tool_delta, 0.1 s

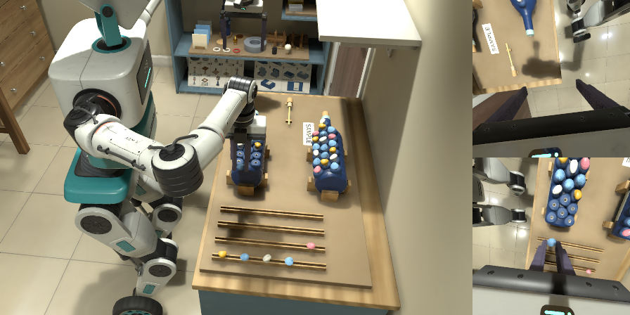R 11 808 807, -1 100 -1, 100 1 -6, 22. L 26 734 1359, 0 100 0, -99 0 11, 128. Base. Camera 988, 0 69 72, 100 0 0

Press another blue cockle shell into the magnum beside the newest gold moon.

R554512499499501504478 L500500501500500500500 B500500500
